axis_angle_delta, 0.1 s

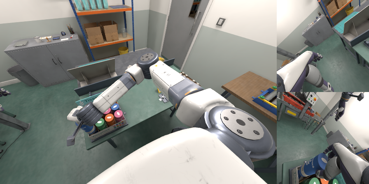R 457 113 240, 19 5 -98, 74 65 17, 35, tips 15 13 124, 16 81 125, 7 45 63, -10 43 56, -22 42 50. L 713 396 350, 0 0 -100, -100 0 0, 96, tips 15 12 123, 21 -106 124, 4 -106 125, -13 -107 122, -28 -104 102. Base. Camera 116 -42 737, 55 -35 -76, -53 -85 0

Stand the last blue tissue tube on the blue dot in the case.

right position: 0.1 -0.3 -0.5; gripper: 2.0; thumb: 0.1 1.3 -0.1; index: 0.1 -1.2 -0.1; middle: 0.0 0.0 0.0; ring: 0.0 -0.1 0.1; little: 0.0 0.0 0.0
left position: 0.0 0.0 0.0
